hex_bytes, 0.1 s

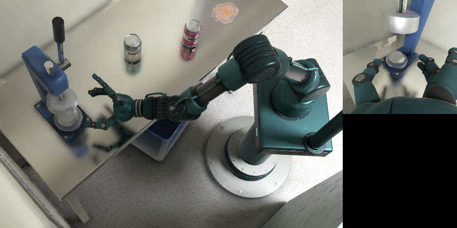R -151 1374 569, -96 28 8, 5 -12 99, 90, tips 0 -56 144, 35 102 129, 12 53 147, -12 52 147, -35 103 129. Camera 2373, 8 92 38, 100 -8 0

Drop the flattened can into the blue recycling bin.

78D7DF82A7DE7EE80D499800800800800800800800800800800800800800800800
